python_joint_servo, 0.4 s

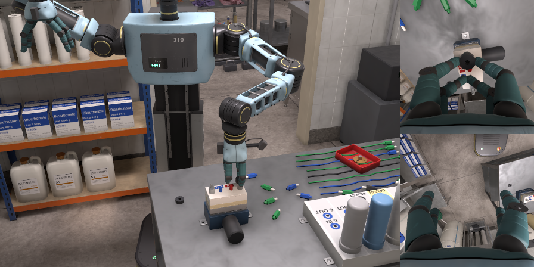R joints 167 58 -130 96 -51 115 123, 363 -331 489, 0 0 -100, 0 100 0, 112, tips 19 -66 131, 19 66 131, -19 66 131, -19 -66 131. L joints 77 40 -79 81 -100 91 44, 549 217 145, 0 0 -100, 100 8 0, 21, tips 19 18 130, 19 -19 131, -19 -6 127, -19 5 127. Torso joints 771. Base. Camera 1599 171 908, -86 -4 -50, -3 100 -2
right.servo_j([2.920, 1.014, -2.273, 1.680, -0.894, 2.016, 2.149])
right.gripper.move(0.112)
right.move_thumb(0.019, -0.066, 0.131)
right.move_index(0.019, 0.066, 0.131)
right.move_middle(-0.019, 0.066, 0.131)
right.move_ring(-0.019, -0.066, 0.131)
left.servo_j([1.351, 0.696, -1.377, 1.409, -1.752, 1.591, 0.773])
left.gripper.move(0.021)
left.move_thumb(0.019, 0.018, 0.130)
left.move_index(0.019, -0.019, 0.131)
left.move_middle(-0.019, -0.006, 0.127)
left.move_ring(-0.019, 0.005, 0.127)
torso.move(0.771)
base.move(0.000, 0.000, 0.000)

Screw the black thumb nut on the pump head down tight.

right.servo_j([2.920, 1.013, -2.273, 1.679, -0.893, 2.016, 2.149])
left.servo_j([1.369, 0.774, -1.417, 1.512, -1.718, 1.570, -0.263])
left.gripper.move(0.006)
left.move_thumb(0.019, 0.004, 0.125)
left.move_index(0.019, 0.004, 0.121)
left.move_middle(-0.019, 0.004, 0.121)
left.move_ring(-0.019, -0.005, 0.121)
